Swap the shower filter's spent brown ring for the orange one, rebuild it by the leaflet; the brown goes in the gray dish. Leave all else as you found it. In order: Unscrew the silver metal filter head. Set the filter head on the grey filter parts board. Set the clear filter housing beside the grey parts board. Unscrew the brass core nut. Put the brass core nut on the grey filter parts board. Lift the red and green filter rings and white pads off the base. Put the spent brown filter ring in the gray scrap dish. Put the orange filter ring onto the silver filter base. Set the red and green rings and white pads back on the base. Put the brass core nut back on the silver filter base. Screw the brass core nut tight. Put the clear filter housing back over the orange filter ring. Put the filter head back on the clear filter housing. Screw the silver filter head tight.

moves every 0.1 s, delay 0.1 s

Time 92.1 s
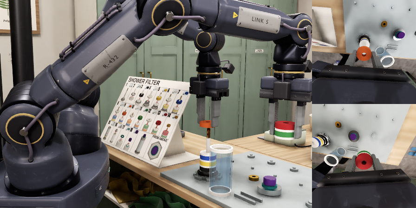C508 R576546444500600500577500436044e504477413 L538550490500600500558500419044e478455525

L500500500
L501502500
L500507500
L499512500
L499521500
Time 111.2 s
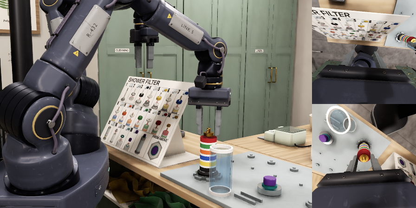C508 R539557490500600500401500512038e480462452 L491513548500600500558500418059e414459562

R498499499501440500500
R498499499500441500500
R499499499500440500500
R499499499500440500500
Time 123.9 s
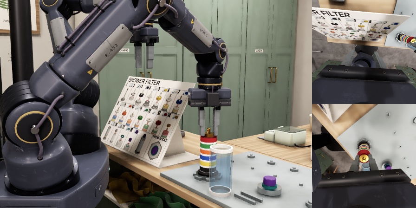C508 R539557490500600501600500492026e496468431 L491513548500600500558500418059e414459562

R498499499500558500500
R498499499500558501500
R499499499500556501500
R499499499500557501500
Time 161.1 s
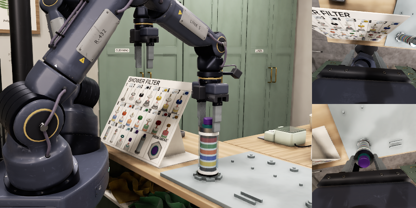C508 R539553490500600500528499404057e485462442 L491513548500600500558500418059e414459562

R499499500501560500500
R499499500501559500500
R499499499501559500500
R499499499501559500500
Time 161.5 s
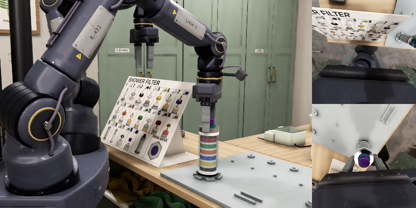C508 R539553490500600499445499416057e481461449 L491513548500600500558500418059e414459562

R499499499501560500500
R499499499501559499500
R499499499500558499500
R499499499500559500500
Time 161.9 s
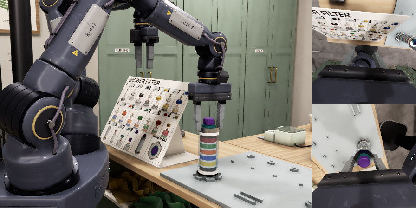C508 R539553490500600500401500489057e476462456 L491513548500600500558500418059e414459562

R499499499500554500500
R499499499500534499500
R499499499500513500500
R499499499500504500500
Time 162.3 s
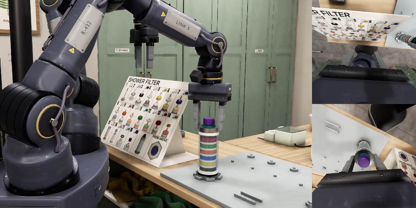C508 R539553490500600500412500547057e474462460 L491513548500600500558500418059e414459562

hold
R499499499500503500522
hold
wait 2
R499499499
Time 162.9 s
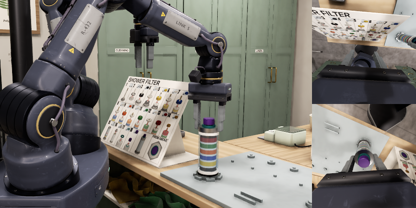C508 R539553490500600500413500549067e474463460 L491513548500600500558500418059e414459562

hold
hold
hold
R499486499
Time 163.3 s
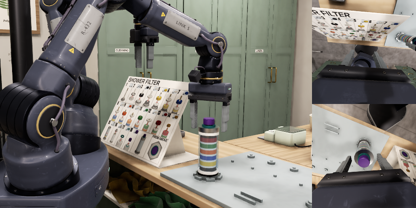C508 R539553490500600500413500550079e474463460 L491513548500600500558500418059e414459562

R499472498
R498460496
R497458491
R495463479
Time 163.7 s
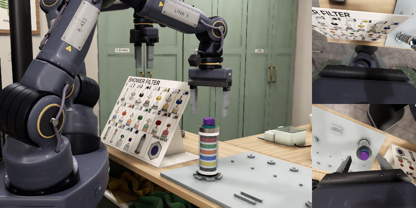C508 R538539489500600500413500550079e470459456 L491513548500600500558500418059e414459562

R493470467
R491479458
R491486458
R492491463
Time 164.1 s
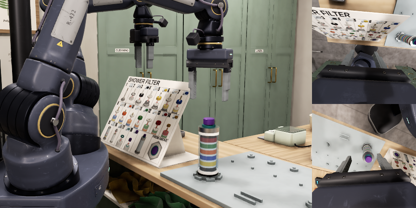C508 R536529473500600500413500550079e465453445 L491513548500600500558500418059e414459562

R493493470
R496496484
R498498494
hold
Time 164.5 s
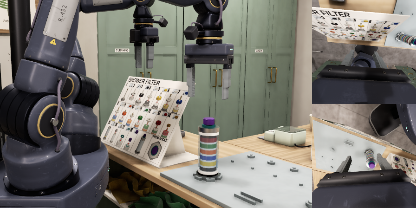C508 R534527465500600500413500550079e462451440 L491513548500600500558500418059e414459562

hold
hold
hold
hold
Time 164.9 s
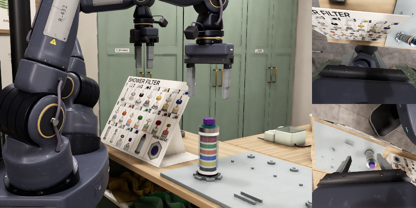C508 R534527465500600500413500550079e463451440 L491513548500600500558500418059e414459562

hold
hold
hold
hold
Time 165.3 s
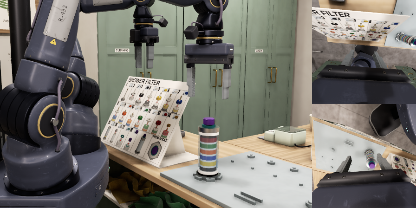C508 R534527465500600500413500550079e463451440 L491513548500600500558500418059e414459562

done
